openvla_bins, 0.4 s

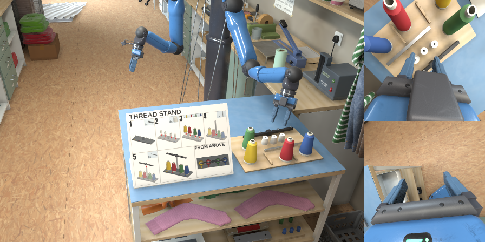R -309 -325 2119, -31 92 25, -19 -32 93, 94. L 450 2 1594, -25 95 19, -84 -31 45, 47. Base. Camera 1836, 2 -84 -54

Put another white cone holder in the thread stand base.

128 128 128 128 128 128 255 147 148 136 129 135 132 128 128 128 128
